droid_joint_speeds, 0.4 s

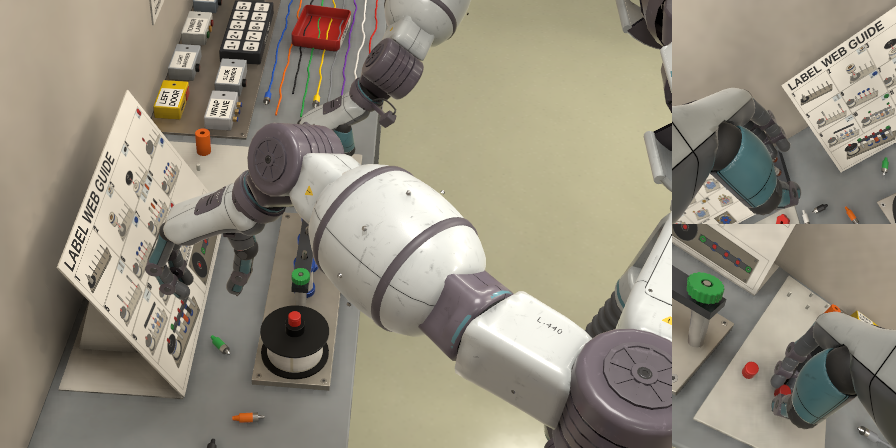R joints 89 62 -113 123 25 -58 88, 560 -239 886, 0 1 -100, 100 -1 0, 8, tips 21 40 153, 34 67 154, 9 70 155. L joints 97 71 -83 117 63 -69 50, 657 339 1164, 0 0 -100, -100 0 0, 44, tips 21 -26 153, 30 -90 155, 6 -90 154. Torso joints 552. Base. Camera 438 1240 2088, 5 -74 -67, -100 -8 2

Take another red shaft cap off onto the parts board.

[0.00, 0.00, 0.00, 0.00, 0.00, 0.00, 0.00, 0.95, -0.001, -0.017, 0.005, 0.000, 0.004, 0.001, 0.002, 0.013, 0.006, 0.00, 0.00, 0.00, 0.00, 0.00, 0.00, 0.00, 0.63, 0.000, 0.000, 0.000, 0.000, 0.000, 0.000, 0.000, 0.000, 0.000, 0.000, 0.000, 0.000, 0.000]
